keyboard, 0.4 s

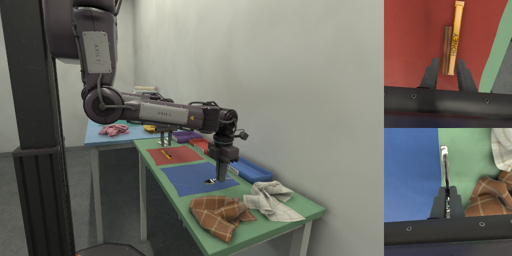R 111 308 636, 0 100 1, 52 0 -85, 5. L -128 307 1015, 0 100 0, -90 0 -44, 27. Base. Camera 365, 1 21 98, 100 -3 0

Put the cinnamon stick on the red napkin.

R> a29 r10 w40 q14 x1 L> a21 r10 s2 z9
